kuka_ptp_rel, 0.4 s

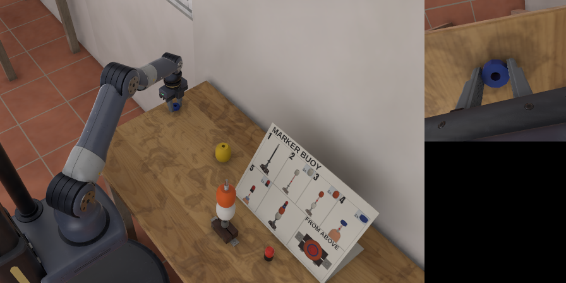R joints -27 64 49 0 67 -70, 609 276 13, 0 0 -100, 99 12 0, 34. Torso joints 415. Base. Camera -56 -819 1302, 40 51 -77, 79 -62 0

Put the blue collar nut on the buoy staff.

PTP_REL {A1 -0.06, A2 -0.53, A3 -0.02, A4 0.00, A5 0.54, A6 0.06}
GRIP(0.4)
